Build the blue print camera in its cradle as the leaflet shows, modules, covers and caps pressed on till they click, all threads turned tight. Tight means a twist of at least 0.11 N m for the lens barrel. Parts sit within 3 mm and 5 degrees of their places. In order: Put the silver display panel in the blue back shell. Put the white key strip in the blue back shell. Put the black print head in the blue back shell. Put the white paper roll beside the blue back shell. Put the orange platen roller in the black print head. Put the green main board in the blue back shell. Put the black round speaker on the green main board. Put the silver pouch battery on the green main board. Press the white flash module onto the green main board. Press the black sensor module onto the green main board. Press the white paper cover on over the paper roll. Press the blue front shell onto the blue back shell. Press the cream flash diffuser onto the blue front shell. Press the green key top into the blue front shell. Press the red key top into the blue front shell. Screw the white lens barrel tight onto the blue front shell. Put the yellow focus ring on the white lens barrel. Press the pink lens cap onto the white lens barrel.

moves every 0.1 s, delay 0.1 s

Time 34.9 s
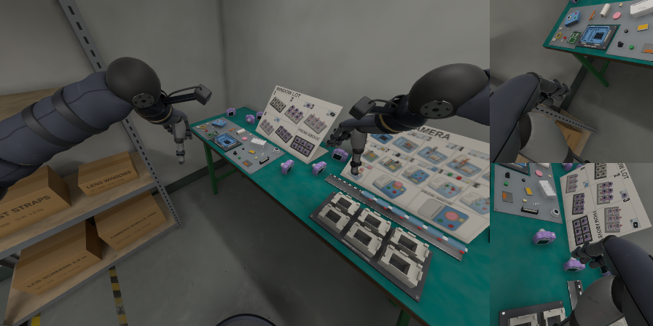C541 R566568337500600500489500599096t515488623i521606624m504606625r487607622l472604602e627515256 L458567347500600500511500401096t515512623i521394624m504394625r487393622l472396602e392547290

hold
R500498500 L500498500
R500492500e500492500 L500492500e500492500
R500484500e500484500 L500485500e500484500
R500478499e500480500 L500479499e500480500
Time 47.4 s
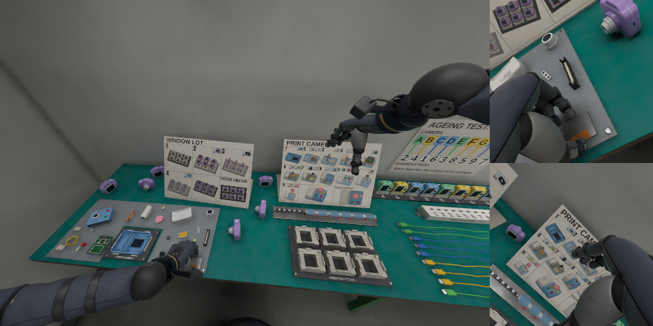C541 R566568337500600500489500599096t515488623i521606624m504606625r487607622l472604602e627515256 L457661303510599499493500400014t515474624i515433625m506456574r490460566l479461560e375591254

L500499500t501492498i501507498m500500497l501500497
L500498500t500493498i500506498m500500497r500500497
L500497500t500493498i500507498m500500497r500500497l501499498e499496503
L500495500t501491498i501508498m500500497l500499498
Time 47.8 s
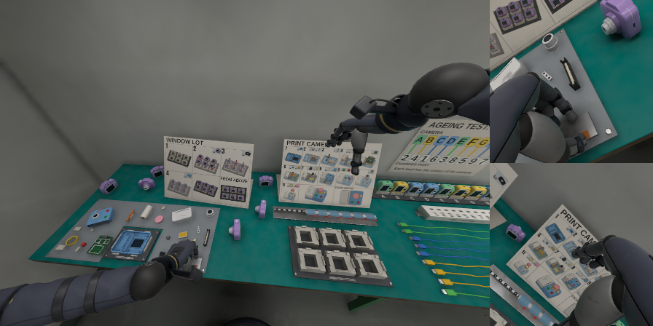C541 R566568337500600500489500599096t515488623i521606624m504606625r487607622l472604602e627515256 L457660303510599499493500400008t515469624i516437624m506456571r490460563l479461557e375591253

L500492500t501490498i502509498m500500497r500499497l500499498
L500489499t501489497i502510497m500500497l500499498
L500486500t501488496i501511496m500500497r500499498l500499498
L500486500t501487496i501512496r500499498l500499498
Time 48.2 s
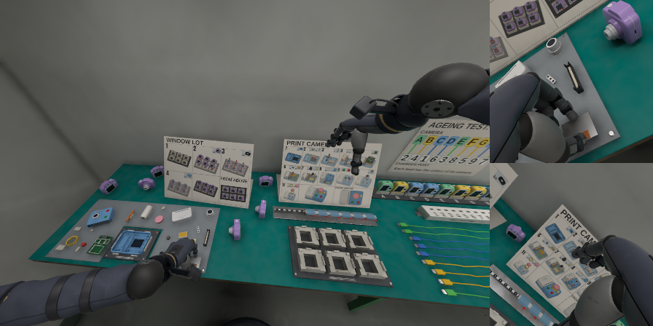C541 R566568337500600500489500599096t515488623i521606624m504606625r487607622l472604602e627515256 L456656303510599499494500400008t515469624i516437625m506456567r490459560l478459554e374589254

L500491500t501486496i501513496m500499498r500499498l500499498
L500497500t501485495i502514495m500499498r500499498
hold
hold
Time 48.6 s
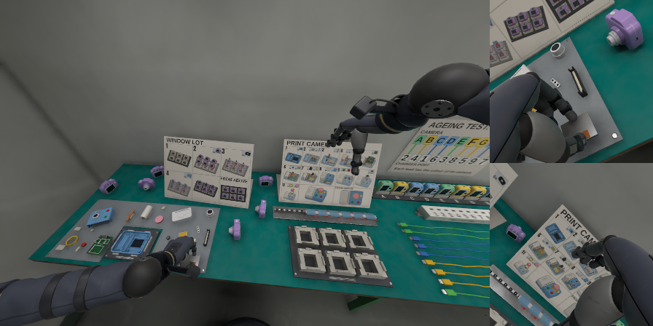C541 R566568337500600500489500599096t515488623i521606624m504606625r487607622l472604602e627515256 L456653303510599499493500400008t515469624i515437625m506455564r490458557l478458552e374588254

L499496500
L497493501
L490493503m500500499r500499499l500500499
L482494505
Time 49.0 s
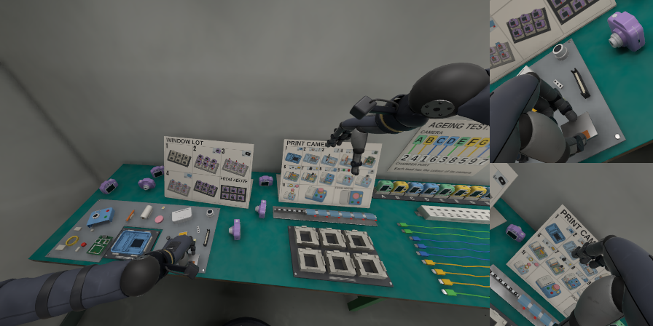C541 R566568337500600500489500599096t515488623i521606624m504606625r487607622l472604602e627514256 L455651303511599499493500400008t515469624i515437625m506455564r490458557l478458552e373587254

L472496508500501499500
L464499510
L456500512500501499500
L452500514500501499500
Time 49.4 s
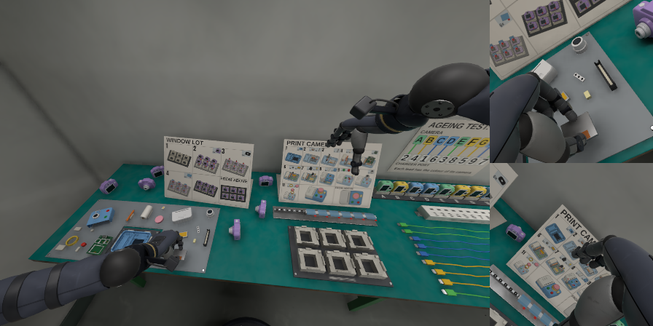C541 R566568337500600500489500599096t515488623i521606624m504606625r487607622l472604602e627515256 L442650307511599499492500400008t515469624i515437625m506455563r490457556l478458551e368579246

L450500514500501498500
L450500514
L450499514501501499500
L451500514
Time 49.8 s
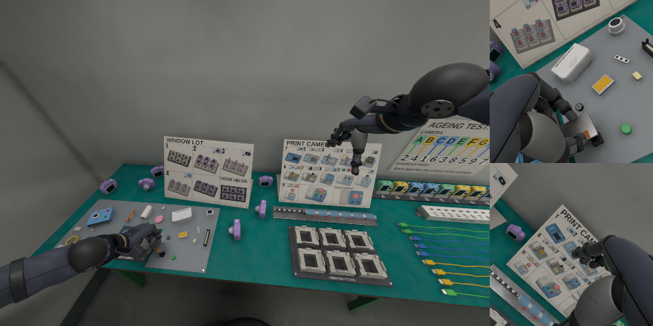C541 R566568337500600500489500599096t515488623i521606624m504606625r487607622l472604602e627515256 L420650313513599499491500400008t515469624i515437625m506455563r490457556l478458551e364568235

L456500512500500499500
L462501510
L471504507
L481507505501501500500
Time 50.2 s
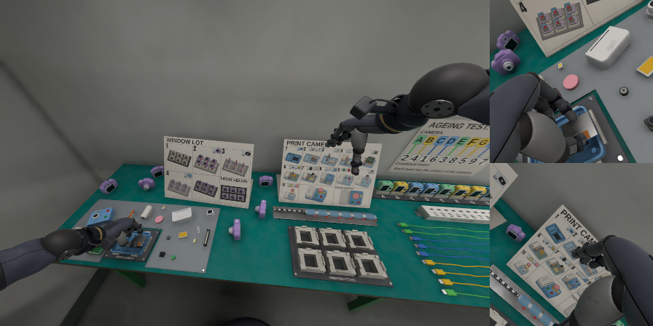C541 R566568337500600500489500599096t515488623i521606624m504606625r487607622l472604602e627515256 L401650318515599499491501400008t515469624i515437625m506455563r490457556l478458551e363564231

L491508503
L497508501
L499505500
hold
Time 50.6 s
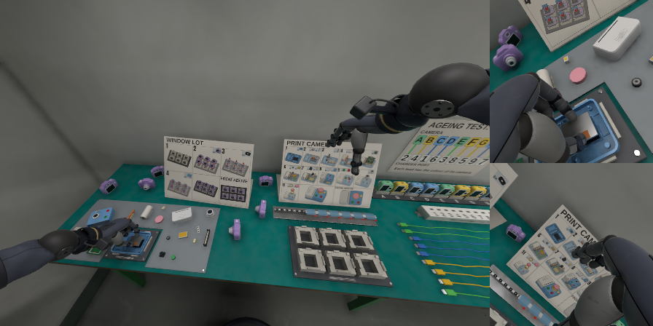C541 R566568337500600500489500599096t515488623i521606624m504606625r487607622l472604602e627515256 L398654320515599500490501401008t515469624i515437625m506455563r490457556l478458551e363565232

hold
L500505500e500499505
L500510501
L500509502500500500500
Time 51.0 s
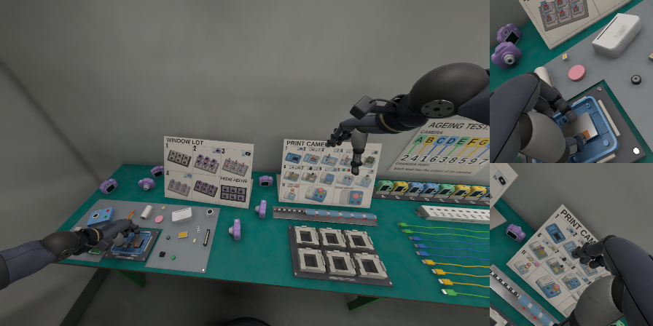C541 R566568337500600500489500599096t515488623i521606624m504606625r487607622l472604602e627514256 L397655320515599500490501401008t515469624i515437625m506455563r490457556l478458551e363564233

L500507500
L499505499
L500504499
L500502500
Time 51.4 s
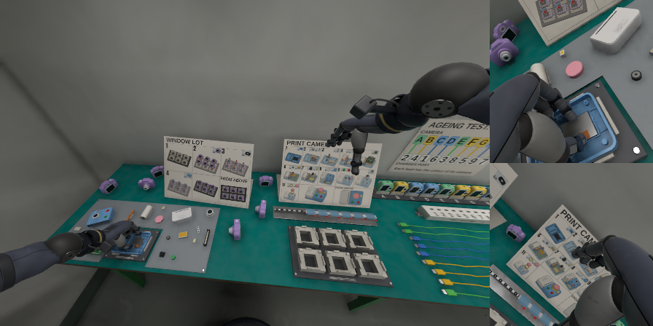C541 R566568337500600500489500599096t515488623i521606624m504606625r487607622l472604602e627514256 L397658320515599499490501401008t515469624i515437625m506455563r490457556l478458551e363565235

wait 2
R500500500 Lt501487496i502513496m500500501
Lt501495498i501506498m500502503r500502504l500501501
Lt500503500i500498500m500500506r500504506l501501504
Lt500506501i500495501m500501507r500502505l501502505
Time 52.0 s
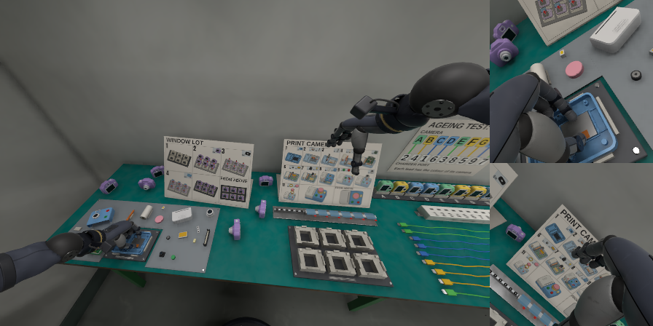C541 R566568337500600500489500599096t515488623i521606624m504606625r487607622l472604602e627515256 L397658320515599499490501401008t515469624i515436625m506456564r490457557l478458551e363566235

Lt500506501
Lt500507501i500495501m500500502r500500502
L500499499t500507501i500499500m500500502r500500502l500500502
L499495499t500507501m500500502r500500502
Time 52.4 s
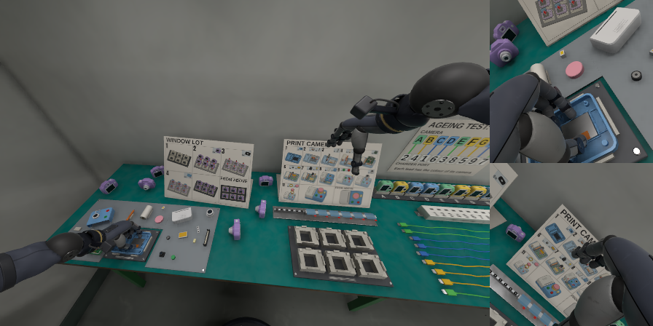C541 R566568337500600500489500599096t515488623i521606624m504606625r487607622l472604602e627515256 L397658320515599500490501401013t515472624i515431626m507457570r490460562l479460556e363566235

L499491500t500502501r500500502l500500502
L500490500t500498500m500500502r500500502l500500502
R500500500 L501490500t500495499i500503499m500500502
L502489500500499500500t501489498i501509498m500499500r499500500l501500500
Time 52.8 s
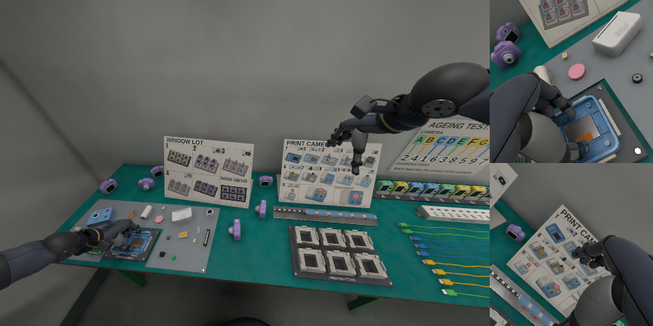C541 R566568337500600500489500599096t515488623i521606624m504606625r487607622l472604602e627515256 L397655320515599500490501401018t515477625i515431626m507457572r490460565l478460558e363564233

R500500500 L508490502499498499500t500496499i500503499m500499501r500500501l501501501
L517492505499496498500t500492498i500507498m500500499r500500499l501500499
L528494508500494498500t499503501i499496501m500500501r500500501l500500501
L538497510500492498500t500497500i500502500r500500499l500500499
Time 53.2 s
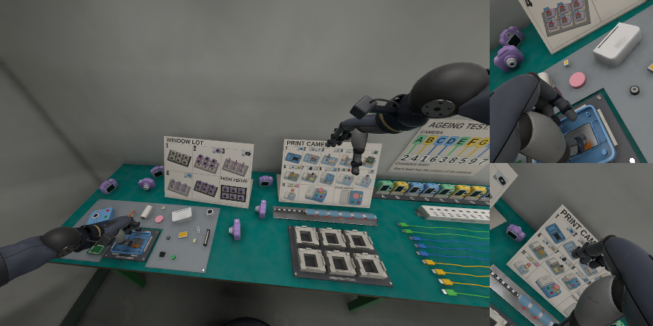C541 R566568337500600500489500599096t515488623i521606624m504606625r487607622l472604602e627515256 L401651321516599499493500400008t516469623i516437624m507456573r490460566l479461559e363564233

L546499512500490497500t501493499i501506499m500500497r500500497l500500498
L551500514500488496500t500503501i500498501m500500501r500500501l500500501
L553500514500487496500
L553500513500488497500t499508501r500500502l500500502
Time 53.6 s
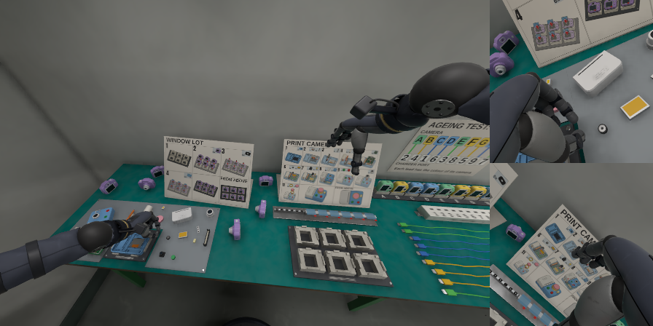C541 R566568337500600500489500599096t515488623i521606624m504606625r487607622l472604602e627515256 L421650326520598502508500400002t516465623i516440624m507457572r490460564l479461558e365572243

L550500513501488497500e519526536
R500500500 L547500512501489497500
L540501510501491497500
L530504507500494498500
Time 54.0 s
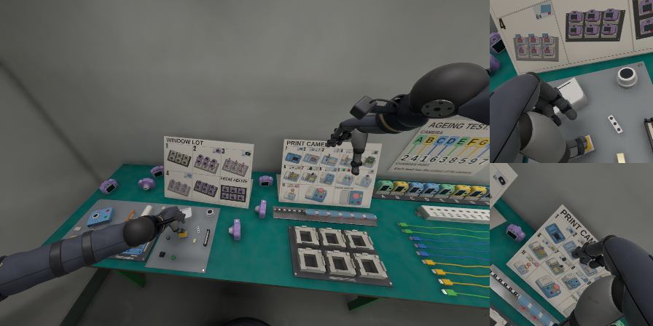C541 R566568337500600500489500599096t515488623i521606624m504606625r487607622l472604602e627514256 L443650332524597507526500403013t515473624i516434625m507456574r490460566l478461560e374584258

L518505504500496499500
L508506502
L503505501
L501503500
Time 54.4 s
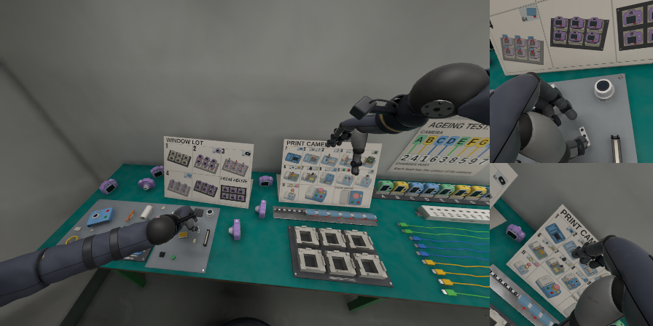C541 R566568337500600500489500599096t515488623i521606624m504606625r487607622l472604602e627514256 L452652334526596509533500405013t515473624i516434625m507456574r490460566l478461560e380590265

hold
R501500500
hold
L499504499
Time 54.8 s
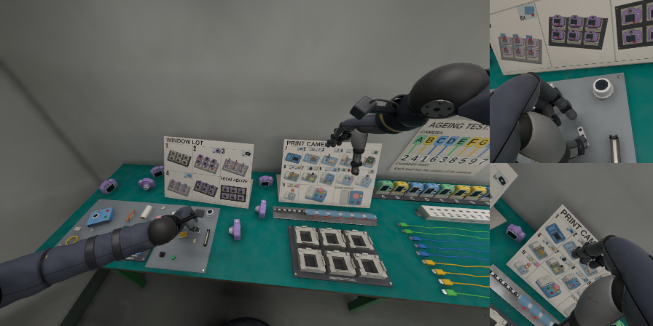C541 R566568337500600500489500599096t515488623i521606624m504606625r487607622l472604602e627515256 L452653335526596509532500405013t515473624i516434625m507456574r490460566l478461560e380591265

L498512500
L499516500
L500514500e502503500
L500510500
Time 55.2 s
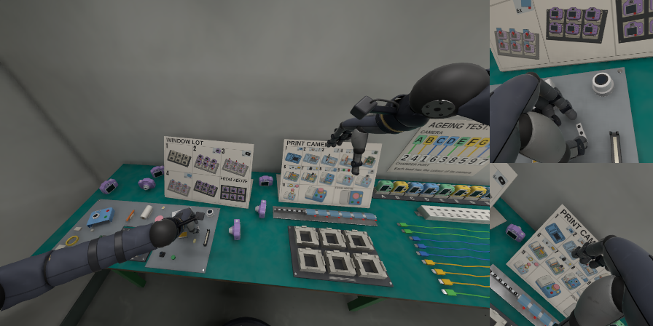C541 R566568337500600500489500599096t515488623i521606624m504606625r487607622l472604602e627515256 L452657334526596509532500405013t515473624i516434625m507456574r490460566l478461560e381592264

L500507500
hold
L500501500
Lt500496500i500504500
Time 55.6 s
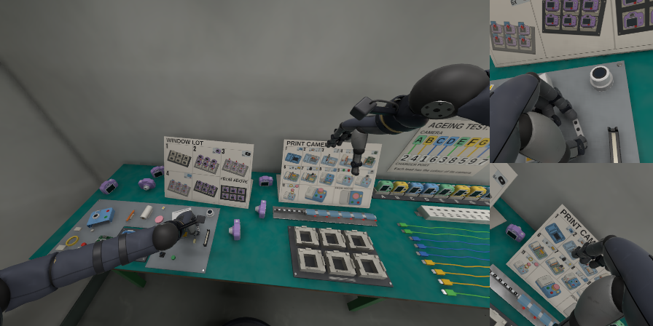C541 R566568337500600500489500599096t515488623i521606624m504606625r487607622l472604602e627515256 L452661334526596509532500405013t515473624i516434625m507456574r490460566l478461560e381593264

Li500505500
L500500499t500496500i500505500
Lt500496500i500506500
Lt500496500i500506500
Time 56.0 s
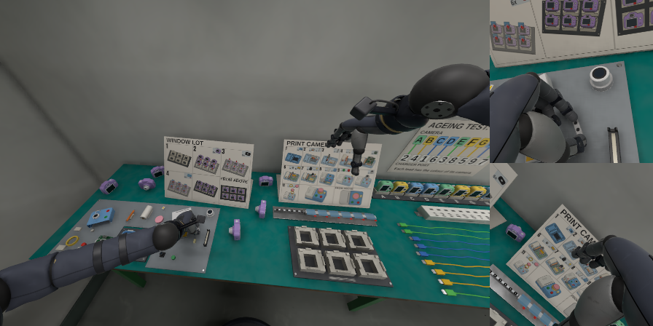C541 R566568337500600500489500599096t515488623i521606624m504606625r487607622l472604602e627515256 L452661334526596509532500405008t515470624i515438626m507456574r490460566l478461560e381593264

Lt500496500i501506500
Lt500498500i500502499
Lt501493498i502509497m500500499r500500499l500500499
Lt501486495i503516494m500500497r500500497l501500497
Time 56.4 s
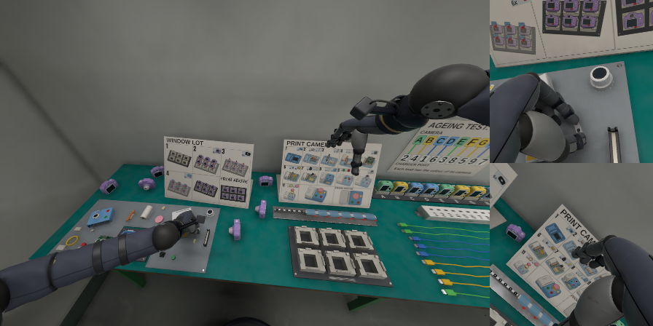C541 R566568337500600500489500599096t515488623i521606624m504606625r487607622l472604602e627515256 L452661334526596509532500405005t515468625i516441626m507456574r490460566l478461560e381593264

Lt502480492i504522491
L500501500m500500497r500500497
L500500500t501482494i502519492m500500497r500500497l501500498
L500498500t502481493i501521491m500500497l501500498
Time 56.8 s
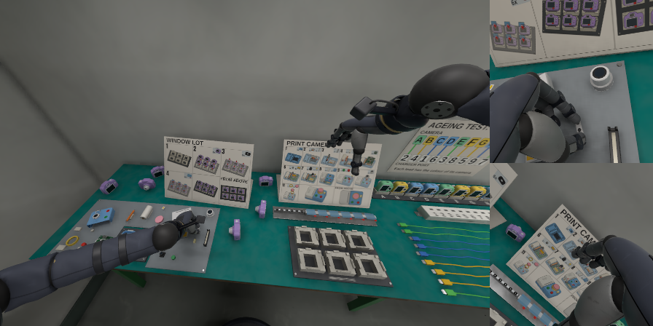C541 R566568337500600500489500599096t515488623i521606624m504606625r487607622l472604602e627515256 L452661334526596509532500405004t515468624i518441626m507456571r490460563l479461557e381593264

L500496501t502483494i501519492m500500497r500500497l500500498
L500495501t502488497i502513496m500500497r500500497l500500498
L500492500t502490498i502511497m500500497l500500498
L500489500m500500497r500499497l500499498
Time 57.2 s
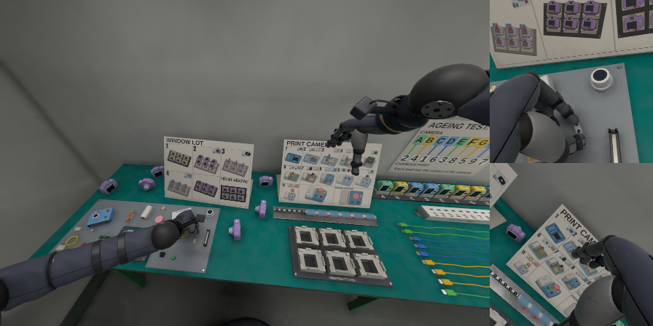C541 R566568337500600500489500599096t515488623i521606624m504606625r487607622l472604602e627515256 L452659334526596509532500405005t514469624i516442626m507456567r490460559l479461554e381593264

L500486500m500500497l500499498
L500486500
L500491500
Lm500499498r499499499l500499499
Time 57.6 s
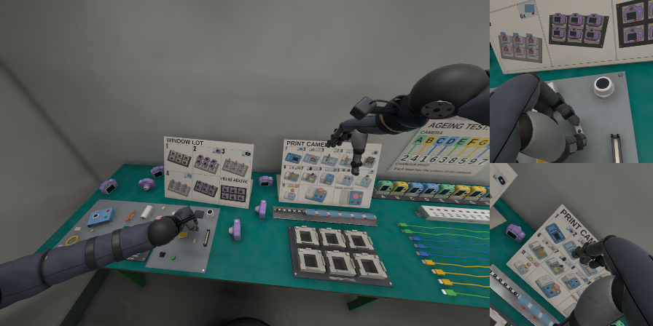C541 R566568337500600500489500599096t515488623i521606624m504606625r487607622l472604602e627515256 L452653334526596509532500405005t515469625i516443626m507456564r490459557l479460552e380591264

hold
L500500500
L500499500r500498499
L499496500
L497494499
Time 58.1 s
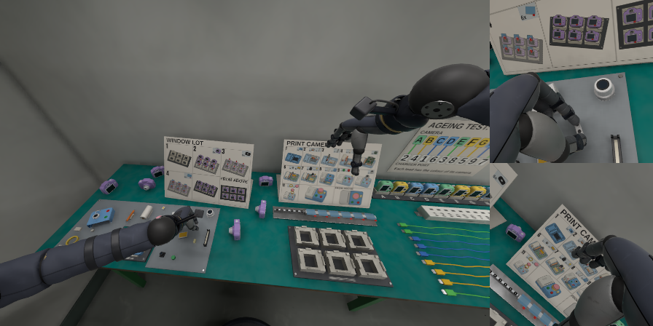C541 R566568337500600500489500599096t515488623i521606624m504606625r487607622l472604602e627515256 L452653334526596509532500405005t515469625i516443626m507455562r490458556l478459551e380590264

L491494497500502499500
L482495495500505499500
L471497492500507500500e480479479
L463499489500509500500e478475472
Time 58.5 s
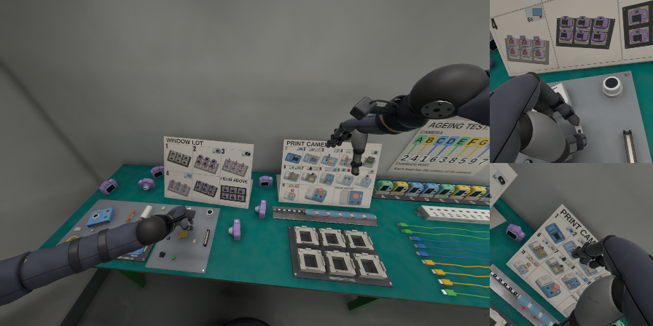C541 R566568337500600500489500599096t515488623i521606624m504606625r487607622l472604602e627515256 L446650333527596507528500404005t515469625i516443626m507455562r490457556l478459551e376587261

L456500487500510500500e478473465
L452500486500511500500e480470464
L450500485500512500500
L451500486500512500500
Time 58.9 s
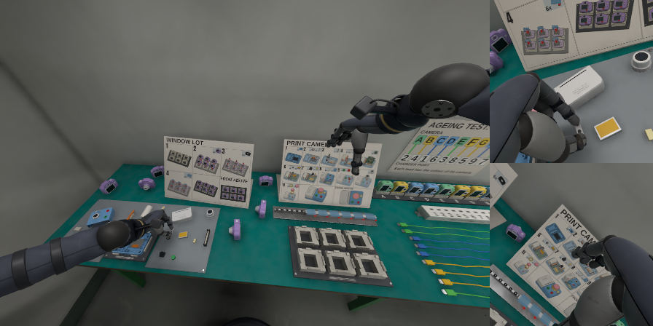C541 R566568337500600500489500599096t515488623i521606624m504606625r487607622l472604602e627515256 L426650327527596503512500401005t515469625i516443626m507455562r490457556l478459551e367575247

L456500487500511500500
L462500489500510500500t501489497i502511496
R500500500 L471503493500507500500i502510496
L481507495500505500500i501510496
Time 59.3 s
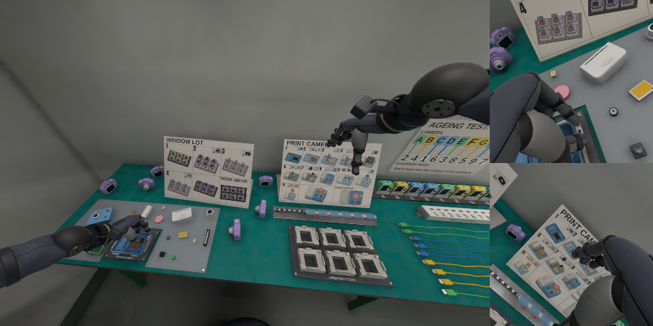C541 R566568337500600500489500599096t515488623i521606624m504606625r487607622l472604602e627515256 L408650321527596499496500400005t515469625i516443626m507455562r490457556l478459551e363565235

L490508497
L496508498
L500505499
hold
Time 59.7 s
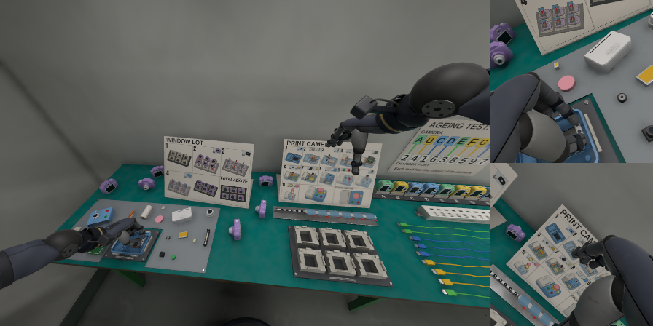C541 R566568337500600500489500599096t515488623i521606624m504606625r487607622l472604602e627515256 L404654320528596498493500400006t515469625i516442626m507455562r490457556l478459551e363565234

hold
L501505500500501500500
L501509500500502500500
L500509500
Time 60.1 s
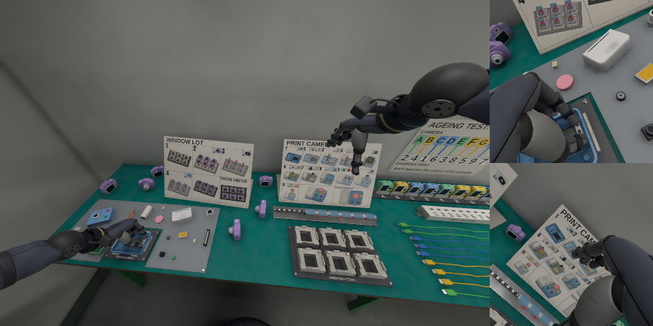C541 R566568337500600500489500599096t515488623i521606624m504606625r487607622l472604602e627515256 L404655320528596498492500400006t515469625i516442626m507455562r490457556l478459551e363565235

L501507500
L501506500
L500504500
Li502511496
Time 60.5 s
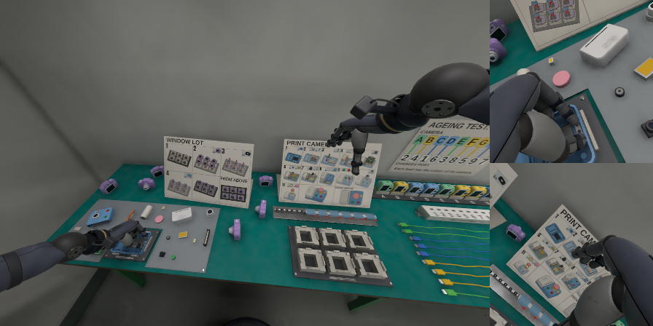C541 R566568337500600500489500599096t515488623i521606624m504606625r487607622l472604602e627515256 L404658320528596498491500400006t515469625i516442626m507455562r490457556l478459551e363567236

L500502499t501486496i502513496
Lt502484495i503515495
Lt502482494i503517493
Lm500500501
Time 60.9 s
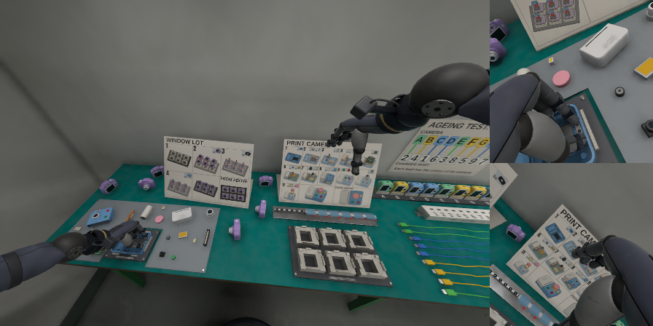C541 R566568337500600500489500599096t515488623i521606624m504606625r487607622l472604602e627515256 L404658320527596498491500400005t515469625i516442626m507455562r490457556l478459551e363567237

Lt501487496i502512495m500500502r500501502l500501501
Lt500496498i500501498m500501504r500502506l501502506
Lt500502499i499494499m499501509r500502509l501502505
Lt500503500i499493500m499501506
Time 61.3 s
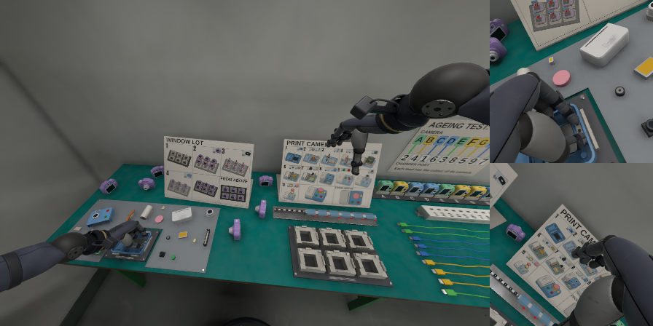C541 R566568337500600500489500599096t515488623i521606624m504606625r487607622l472604602e627515256 L404658320527596498491500400005t515469624i516441625m507456565r490459559l479460554e363567237

Lt500504500i499493500l500500502
L500500501t500504501i499492501m500500502r500500502
L500496501t499505501i498492501m500500502l500500502
L500492500m500500502
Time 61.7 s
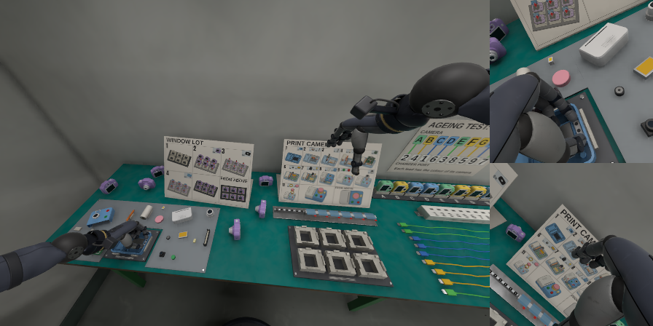C541 R566568337500600500489500599096t515488623i521606624m504606625r487607622l472604602e627515256 L404658320527596497491500400009t515470624i516436625m506456571r490459565l478461557e363567237

L500490500m500500502l500500502
L500492500t500499500i500500501m500500502
L500495500i500502500
hold
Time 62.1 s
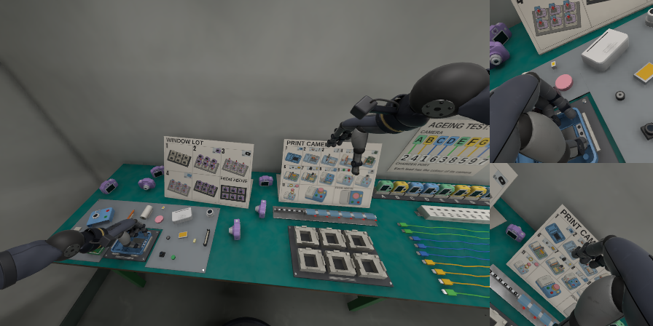C541 R566568337500600500489500599096t515488623i521606624m504606625r487607622l472604602e627515256 L404655320527596498491500400014t515473625i515432626m506457574r490459566l478461559e363565235

Li500503500
R499500500
Li500501500
R500500500 Lt500504501i500495501
Lt500516502i499481502
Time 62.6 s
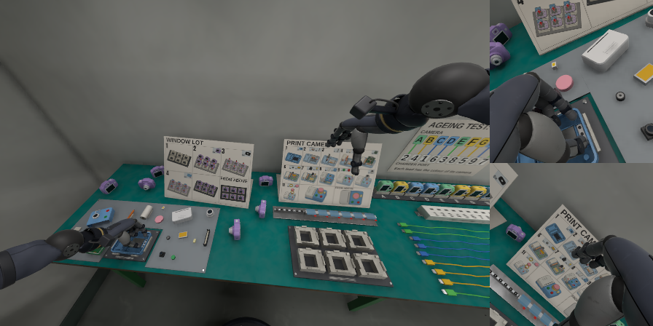C541 R566568337500600500489500599096t515488623i521606624m504606625r487607622l472604602e627514256 L404654320527596498491500400012t515472625i515435626m506457574r490459566l478461559e363565235

Lt500530501i499470501
Lt500534498i500468497
Lt500526496i501478496
hold
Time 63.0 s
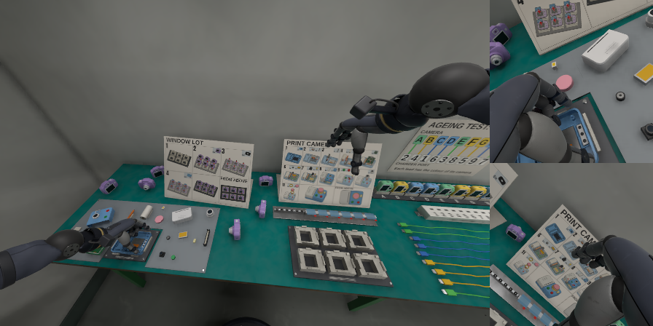C541 R566568337500600500489500599096t515488623i521606624m504606625r487607622l472604602e627514256 L404654320527596498491500400053t515499626i514406627m506456574r490459566l478461559e363565235

Li501496499
hold
L501499500t501497501i500504501
L502495500500501500500t501488501i500511501
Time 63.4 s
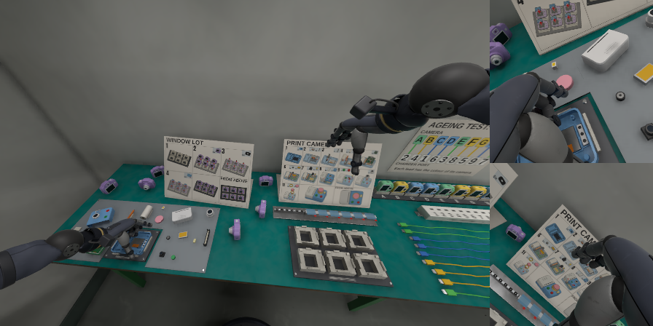C541 R566568337500600500489500599096t515488623i521606624m504606625r487607622l472604602e627514256 L404654320527596498491500400072t514512623i515395624m506456574r490459566l478461559e363565235

L504490500500503500500i500512501
L511489501500509501500t500488500i500513495
L521492503500516502500t500491496i500513488
R501500500 L534496504501524502500t500488489i501513483
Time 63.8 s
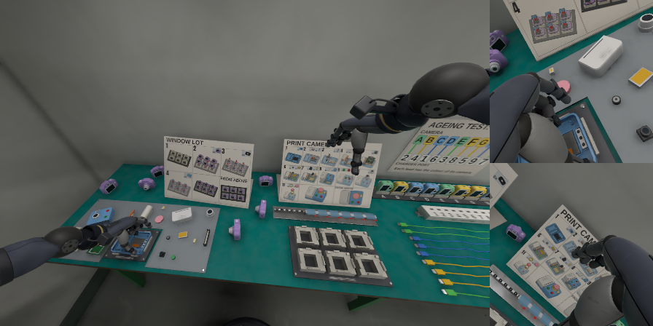C541 R566568337500600500489500599096t515488623i521606624m504606625r487607622l472604602e627514256 L407651320527596496485500401052t515500624i515409625m506456574r490459566l478461559e363564235

L544499505501531503500t501488483i501511487e506508531
L549500506502536504500t500491486i501510494e509509538
L552500506503538503500t501489492i501510499
R499500500 L553500505503539503500t500490497i501512500
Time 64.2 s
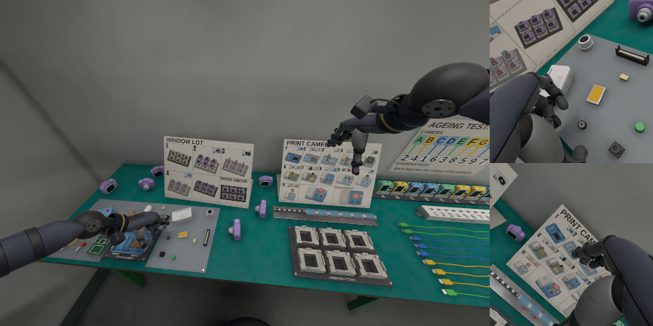C541 R566568337500600500489500599096t515488623i521606624m504606625r487607622l472604602e627515256 L424650322518598487443500418030t516485609i516425608m506456574r490459566l478461559e366568247

L552500504503539503500t501489499i500505500
R500500500 L552499505504539502500t501491500i501505500
L550499505504537501500t501494500e530512545
R501500500 L544500504504532500500t500499500i500501500e530508540
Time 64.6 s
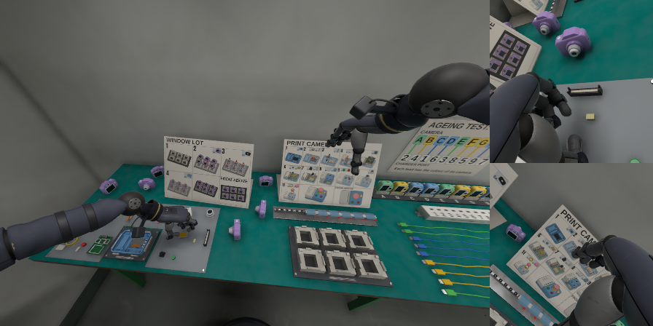C541 R566568337500600500489500599096t515488623i521606624m504606625r487607622l472604602e627514256 L447650324505599485406500465013t517473607i517434608m506456574r490459566l478461559e375575267

L535501502503526500500t500503499i501504498
L522507501502517500500t500501500i500501500
L512512501501509500500t500499499i500503499
L505514500501504500500t501494498i501505498m500500498r500500498l501500498
